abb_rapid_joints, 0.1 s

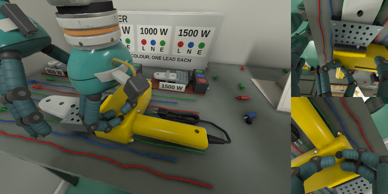R joints 132 4 -122 95 -56 38 122, 326 108 68, 5 -2 -100, -86 52 -5, 9, tips 0 -15 130, 12 12 130, -12 9 129. L joints 74 88 -81 132 -82 49 57, 320 197 111, 0 -42 -91, 100 4 -1, 126, tips 0 75 145, 12 -74 147, -12 -74 147. Torso joints 484. Base. Head 14 40. Camera 191 20 249, 75 18 -64, 23 -97 0
T_ROB_R: MoveAbsJ [131.6,3.6,-121.5,94.9,-55.8,37.7,122.3], vmax, fine, tool0;
T_ROB_R: g_MoveTo 8.8;
T_ROB_R: Set_thumb [0.0,-15.5,129.6];
T_ROB_R: Set_index [11.5,12.3,130.3];
T_ROB_R: Set_middle [-11.5,8.6,128.9];
T_ROB_L: MoveAbsJ [73.9,87.9,-81.0,132.3,-81.8,48.5,56.8], vmax, fine, tool0;
T_ROB_L: g_MoveTo 126.1;
T_ROB_L: Set_thumb [0.0,75.2,145.3];
T_ROB_L: Set_index [11.5,-74.0,146.9];
T_ROB_L: Set_middle [-11.5,-73.7,146.8];
Set_torso [483.7];
Set_base [0.0,0.0,0.0];
Set_head [13.6,39.9];

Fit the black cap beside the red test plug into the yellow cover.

T_ROB_R: g_MoveTo 20.0;
T_ROB_R: Set_thumb [0.0,-19.8,129.5];
T_ROB_R: Set_index [11.5,18.2,130.2];
T_ROB_R: Set_middle [-11.5,17.1,129.9];
T_ROB_L: Set_thumb [0.0,74.2,145.9];
T_ROB_L: Set_index [11.5,-74.1,147.2];
T_ROB_L: Set_middle [-11.5,-74.1,146.7];
